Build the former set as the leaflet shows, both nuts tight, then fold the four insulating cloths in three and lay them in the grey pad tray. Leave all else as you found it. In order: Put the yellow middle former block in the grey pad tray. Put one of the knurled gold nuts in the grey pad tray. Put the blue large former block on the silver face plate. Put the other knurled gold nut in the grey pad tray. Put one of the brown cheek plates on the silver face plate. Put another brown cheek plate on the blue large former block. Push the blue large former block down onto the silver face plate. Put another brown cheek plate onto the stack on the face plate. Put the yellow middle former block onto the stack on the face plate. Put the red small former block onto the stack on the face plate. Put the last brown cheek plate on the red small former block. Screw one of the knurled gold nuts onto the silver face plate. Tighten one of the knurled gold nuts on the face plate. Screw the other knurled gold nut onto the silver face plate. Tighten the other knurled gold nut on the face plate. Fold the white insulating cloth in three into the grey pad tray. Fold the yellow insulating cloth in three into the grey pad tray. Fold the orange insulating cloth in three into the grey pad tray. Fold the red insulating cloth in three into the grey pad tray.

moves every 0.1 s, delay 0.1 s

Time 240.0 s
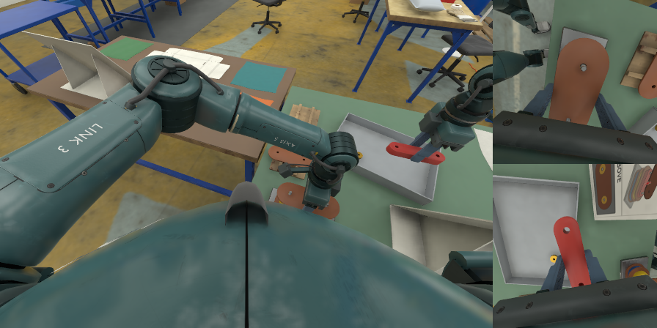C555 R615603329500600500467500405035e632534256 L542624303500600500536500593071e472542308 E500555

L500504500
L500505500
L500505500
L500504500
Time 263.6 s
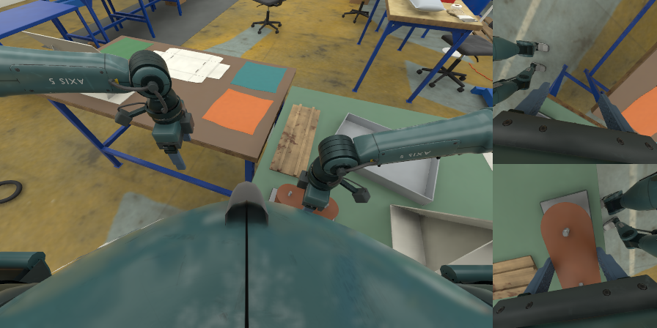C555 R542625303499600500463499407071e611539292 L458600327500600500497500600086e393527295 E500555

hold
hold
hold
R500500500500500500515
hold
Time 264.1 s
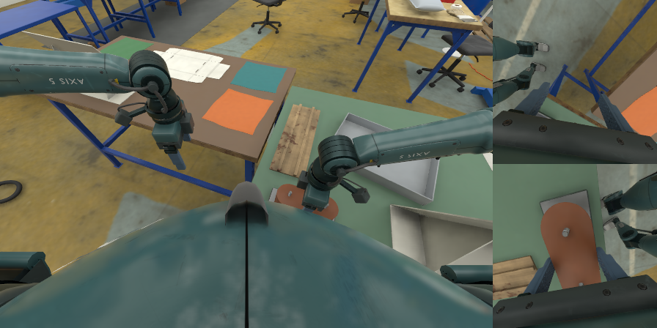C555 R542625303499600500463499407071e610539292 L458600327500600500497500600086e393527295 E500555

hold
hold
hold
hold
R500488500
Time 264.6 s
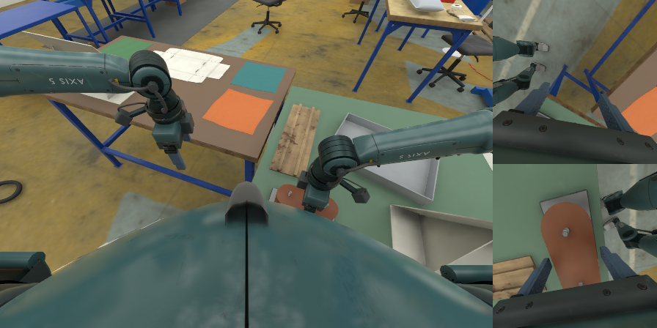C555 R542625303499600500463499407086e610539292 L458600327500600500497500600086e393527295 E500555

R500476500
R500473500
R500475500
R500485500
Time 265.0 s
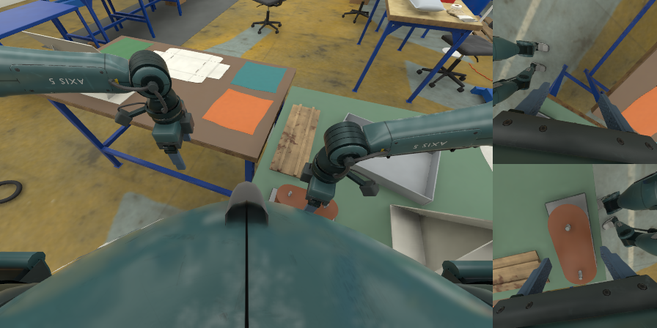C555 R542616303499600500463499407086e612536291 L458600327500600500497500600086e393527296 E500555

hold
R500500500
hold
R501500501500500500462
R506500505500496500500
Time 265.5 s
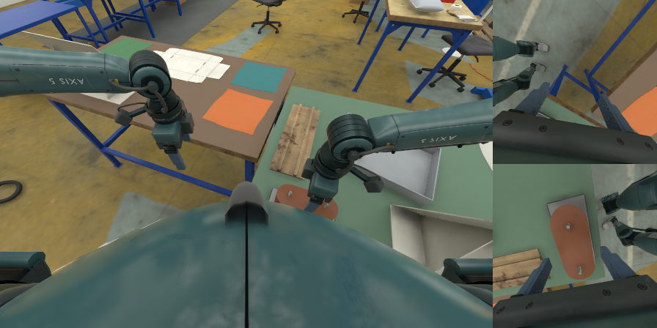C555 R542613303499600500464499407086e613534290 L458600327500600500497500600086e393527295 E500555

R512500511500492500500
R519500517500488500500
R524499521500485499500
R526499523500483499500
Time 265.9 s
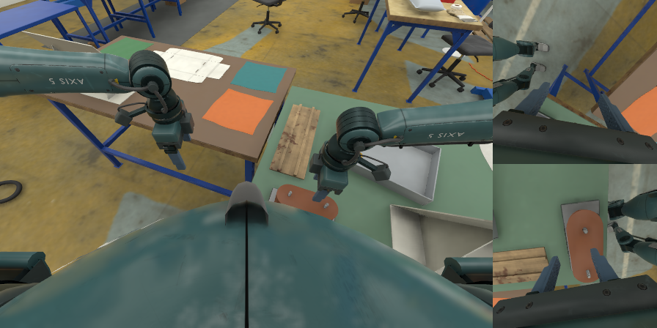C555 R549613309499600499477499403050e616533287 L458600327500600500497500600086e393527295 E500555

R526500523500483500500e508496489
R526500523500483500500e509495489
R526499522500483500500
R526500522500483500500
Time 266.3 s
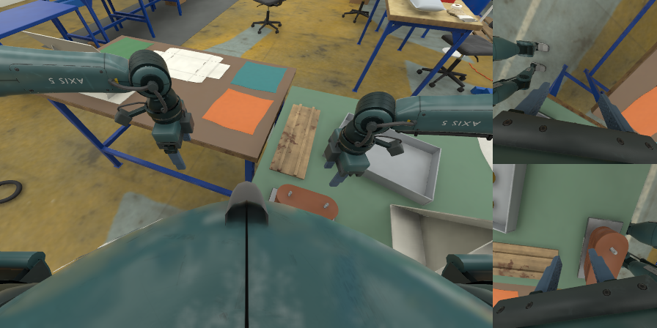C555 R559613317500600499500499400048e620532281 L458600327500600500497500600086e393527295 E500555

R526500522501483499500
R526500523501483499500
R526499523500483500500
R525500522500483500500
